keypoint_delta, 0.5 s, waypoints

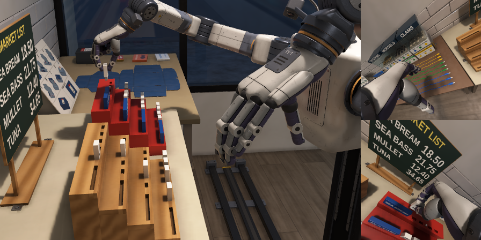R -237 351 1263, -12 99 -2, -99 -12 -11, 7, tips 15 35 124, 24 58 125, 7 58 125, -10 41 57, -22 41 51. L 111 255 519, 0 100 0, 95 0 31, 96, tips 15 12 123, 21 -106 124, 4 -106 125, -13 -107 122, -28 -104 102. Camera 620, 0 39 92, 100 1 0

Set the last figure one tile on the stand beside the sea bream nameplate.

R495558549494500500508501502t502514495i499493497m499493497r499501499l500500500 L500500501499500501500500499
